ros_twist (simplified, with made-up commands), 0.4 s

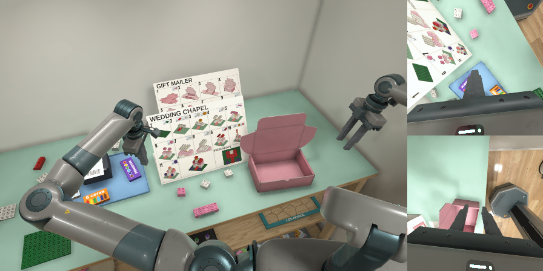R 647 -202 214, -8 25 -97, -96 -29 0, 41. L 489 546 175, 9 0 -100, -99 6 -9, 0. Base. Camera -167 222 987, 71 10 -70, 13 -99 -1

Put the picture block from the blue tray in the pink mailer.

right_twist: {linear: {x: 0.000, y: 0.001, z: 0.000}, angular: {x: 0.00, y: 0.00, z: 0.00}}
right_gripper: {position: 0.041}
left_twist: {linear: {x: -0.059, y: 0.278, z: -0.029}, angular: {x: 0.08, y: 0.11, z: 0.63}}
left_gripper: {position: 0.000}
cmd_vel: {linear: {x: 0.000, y: 0.000}, angular: {z: 0.000}}
